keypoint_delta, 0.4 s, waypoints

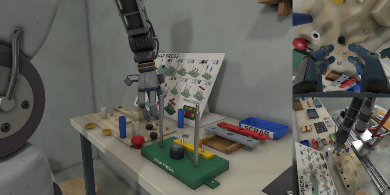R 23 218 695, 14 99 -5, 32 0 95, 34, tips 19 -25 146, 18 25 146, -18 25 147, -18 -25 146. Camera 1104, -1 22 97, 100 2 0

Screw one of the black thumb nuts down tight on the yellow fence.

R498540501506501508494501502t500500500i500500500m500500500r500500500
